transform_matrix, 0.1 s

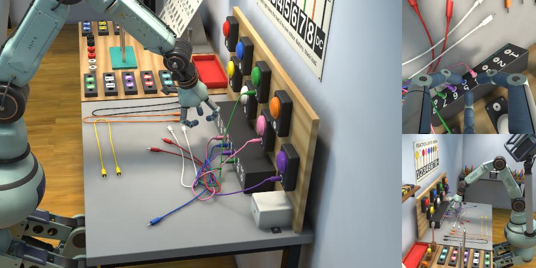R 527 12 108, 34 16 -93, 83 41 37, 30, tips 0 -23 133, 20 11 133, -20 12 133. Base. Camera 202 -1495 988, 18 84 -52, 98 -19 4
matrix: -0.442 0.831 0.338 0.527 0.897 0.414 0.155 0.012 -0.011 0.372 -0.928 0.108; gripper: 0.030; thumb: 0.000 -0.023 0.133; index: 0.020 0.011 0.133; middle: -0.020 0.012 0.133
base: 0.000 0.000 0.000

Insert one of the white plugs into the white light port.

matrix: -0.679 0.698 0.227 0.518 0.734 0.647 0.206 0.038 -0.003 0.307 -0.952 0.109; gripper: 0.031; index: 0.021 0.012 0.132; middle: -0.021 0.012 0.132
